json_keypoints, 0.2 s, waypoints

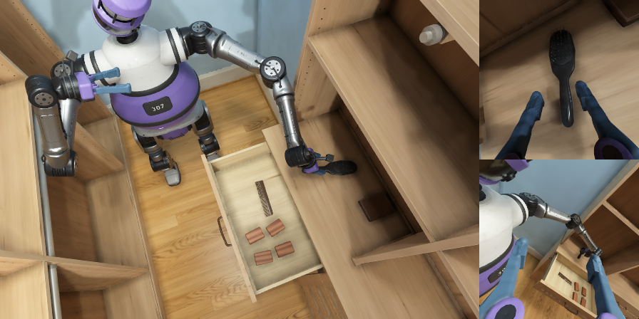R 281 -45 1400, -13 93 -36, 92 24 30, 100. L 633 539 1009, 2 58 -81, 99 -15 -8, 56. Camera 945 117 2107, -37 11 -92, 35 94 -3
{"right": {"points": [296.3, -155.9, 1443.0, 225.5, -59.6, 1382.1, 336.2, -30.3, 1418.1]}, "left": {"points": [630.5, 469.4, 1106.7, 670.8, 533.1, 1005.8, 595.6, 544.7, 1012.0]}}

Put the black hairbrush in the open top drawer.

{"right": {"points": [296.3, -155.9, 1442.8, 225.5, -59.6, 1381.9, 336.2, -30.3, 1417.9]}, "left": {"points": [630.4, 469.3, 1107.2, 670.6, 532.5, 1006.0, 595.6, 544.5, 1012.5]}}
